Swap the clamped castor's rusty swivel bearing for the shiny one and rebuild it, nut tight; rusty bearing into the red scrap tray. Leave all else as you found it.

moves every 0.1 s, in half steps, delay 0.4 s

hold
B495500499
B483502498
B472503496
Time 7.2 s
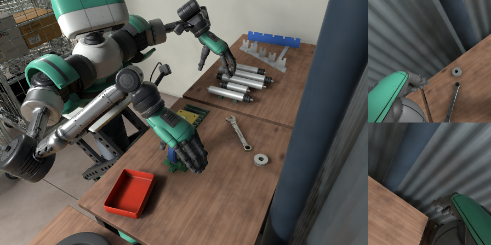C540 R494618360501600499586499450096t515488623i521606624m504606625r487607622l472604602e400613357 L522617461500600500413501550096t515512623i521394624m504394625r487393622l472396602e511602552

B470503496
B480502498
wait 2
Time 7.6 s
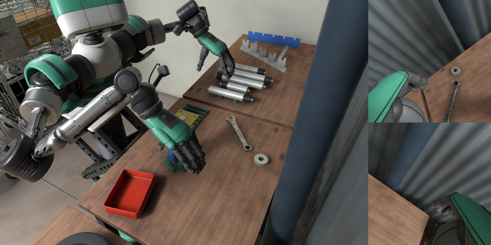C540 R491619361500600500586500449096t515488623i521606624m504606625r487607622l472604602e398613359 L520618462500600500414500550096t515512623i521394624m504394625r487393622l472396602e509602553

hold
R504502497
hold
hold
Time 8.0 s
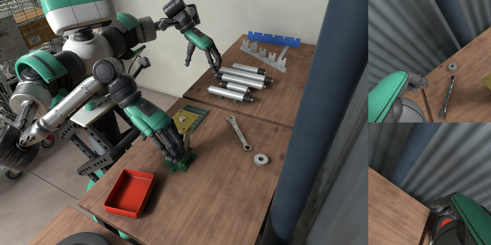C540 R481617367501600499586498449096t515488623i521606624m504606625r487607622l472604602e389613364 L511616468501600499414501551096t515512623i521394624m504394625r487393622l472396602e502602558

hold
hold
hold
hold
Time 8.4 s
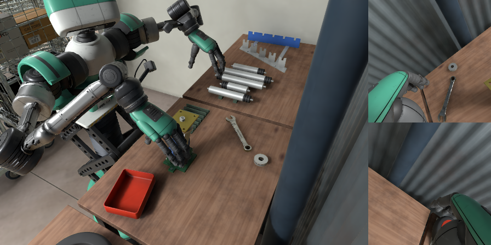C540 R483617366501600499586499449096t515488623i521606624m504606625r487607622l472604602e390613364 L512617467501600499414501551096t515512623i521394624m504394625r487393622l472396602e503602557

Lm500502500
Li498500500m500519499r500511501l500502501
Li496500500m500544485r500542494l502524507
Li495500500m501554462r502563467l506554496
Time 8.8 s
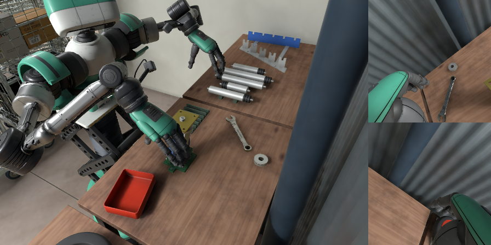C540 R483618366500600499586499449096t515488623i521606624m504606625r487607622l472604602e390613364 L513618466500600500414500551096t515512623i521394624m504394625r487393622l472396602e503603557

Lm502539457r503548448l507560467
Li498500500m501516471l504536455
Lm501503489l501509467
Lm501501494l500499486
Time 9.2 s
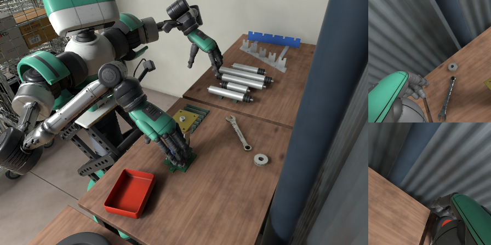C540 R483618366501600499586499449096t515488623i521606624m504606625r487607622l472604602e390613364 L513617466500600500414501551085t515512623i518395624m504430616r487426619l473413608e502602558

Li500501500m500500495r500500495l501499494
R495502497 L498500498500504500500t500494502i500506502
R490504492 L495502495500508500500t500489501i500511501
R479508484 L491506487500516500500t500489501i500515498
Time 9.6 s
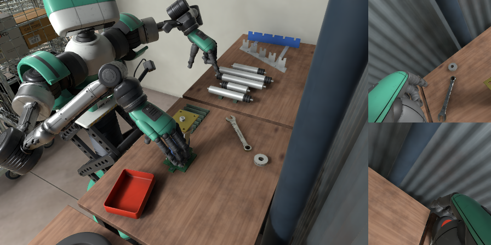C540 R483618366501600499586499449096t515488623i521606624m504606625r487607622l472604602e390613364 L513617466500600500414501551072t515512623i515395624m506456579r490460570l478462564e503602557

R466514472 L486510478500526500500t500490499i500511495
R452520460 L482512471500536500500t500491495i500510488
R440524452 L479514465500544500500t500489489i501511485
R433526448 L477516464500546500500t500489484i501511489
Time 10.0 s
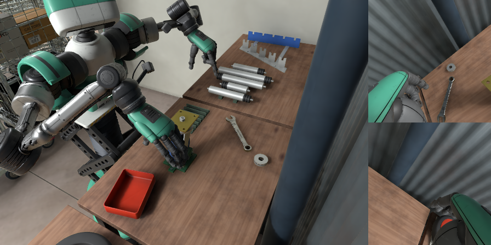C540 R481619364501600499586499449096t515488623i521606624m504606625r487607622l472604602e387613363 L512618465500600500417500556055t515502625i515408625m506456574r490460566l479461559e503603557

R433528446 L477516464498546500500t501490487i501510495
R438526451502500502500 L477516464498546500500t501489493i501507499
R447522459 L479516465500546500500t501491497
R464514470 L477516466500548500500t500498499i501505498
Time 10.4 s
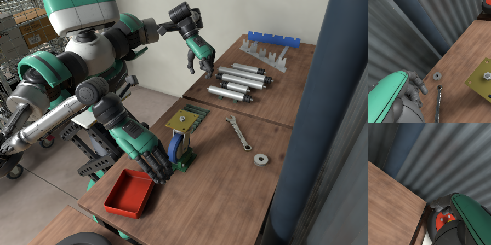C540 R469624355501600499586499449096t515488623i521606624m504606625r487607622l472604602e372614363 L508621458500600500438500578033t516487614i516423609m506456574r490460566l479461559e503606555

R478508480 L479516463498548502500t500493498i502511496m501500497r500500498l500499498e506508478
R488504490 L479516463498546502500t500499500i500499500m501500500r499500500l500499500e507508472
R495502497 L477516466500546500500i499498501m500500501l500500501
L477516466500546500500i498494502r500500501
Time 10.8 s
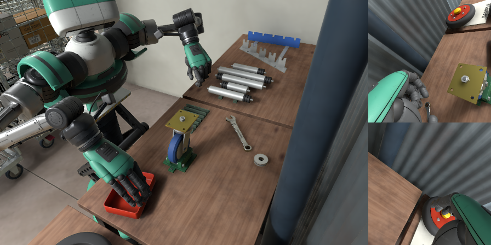C540 R458629346500600500586500449096t515488623i521606624m504606625r487607622l472604602e358611365 L503625450501600500469500595018t517477606i517431608m506457574r490460566l479461559e505609551

L479516463498546500500
L479516463498546500500i500498500
L477516464500546500500
L478514468500544500500
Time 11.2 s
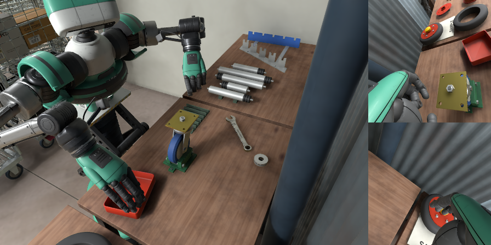C540 R456629344500600500586500449096t515488623i521606624m504606625r487607622l472604602e356611366 L498628442500600500503500600016t517476606i517432607m506457574r490460566l479461560e506612544

L480514471500540500500
L486510478500530500500
L491506485500518500500
L497502493500510500500
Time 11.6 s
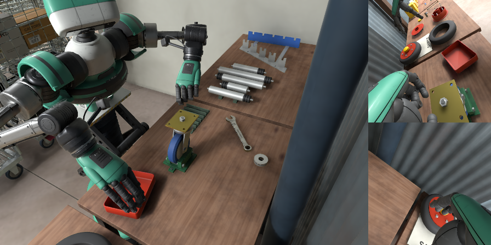C540 R456629344500600500586500449096t515488623i521606624m504606625r487607622l472604602e356611366 L493632435500600500536500593018t517476606i517430607m506457574r490460566l479461560e507615534

L498500498
hold
L500500500
hold
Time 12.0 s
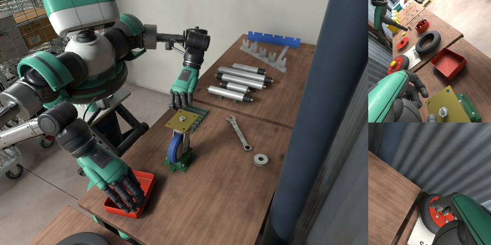C540 R456629344500600500586500449096t515488623i521606624m504606625r487607622l472604602e356611366 L491633431500600500551500586018t517476606i517430607m506457574r490460566l479461560e507616528

L502504500
L502512502
L504526501498498498500
L506538501
L505538503
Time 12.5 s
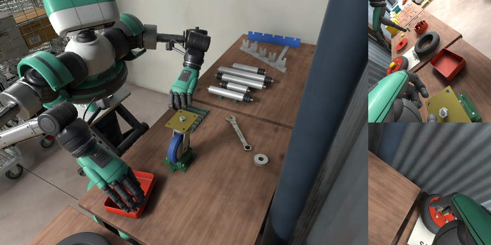C540 R456629344500600500586500449096t515488623i521606624m504606625r487607622l472604602e356611366 L491634431500600500551500586018t517476606i517430607m506457574r490460566l479461560e507617527

L502528502e500506508
L500516500
hold
hold
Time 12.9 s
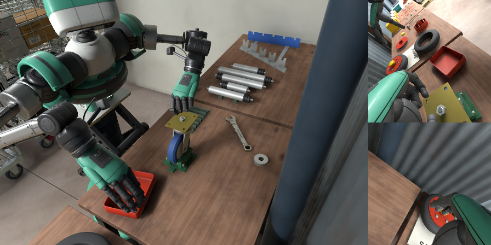C540 R456629344500600500586500449096t515488623i521606624m504606625r487607622l472604602e356611366 L492640431500600499550500586018t517476606i517430607m506457574r490460566l479461560e507620530

hold
hold
hold
L498504500502500502500
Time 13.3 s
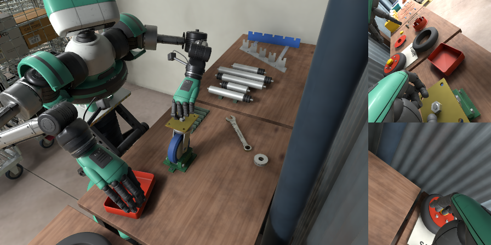C540 R456629344500600500586500449096t515488623i521606624m504606625r487607622l472604602e356611366 L492643431500600499551500586018t517476606i517430607m506457574r490460566l479461560e507620530

L496508503
L494510503
L494508503
L498510500
L500510500
L500510500
L498510500
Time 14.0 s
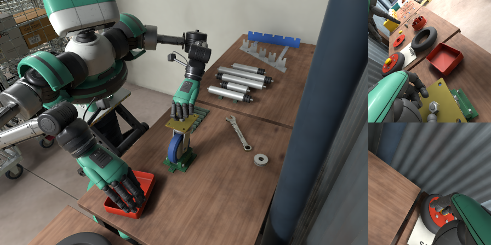C540 R456629344500600500586500449096t515488623i521606624m504606625r487607622l472604602e356611366 L492644431500600500551500586018t517476606i517430607m506457574r490460566l479461560e507621530

L498510500
L500510502
L500510502
L500510500
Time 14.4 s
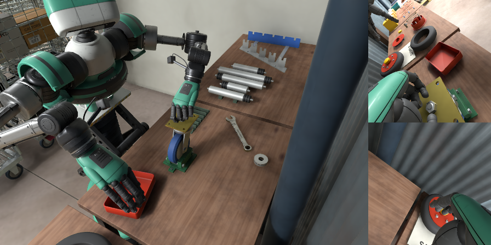C540 R456629344500600500586500449096t515488623i521606624m504606625r487607622l472604602e356611366 L491647431500600500551500586018t517476606i517430607m506457574r490460566l479461560e506622531

L500510500
L500510500
L500498500
Li499500502
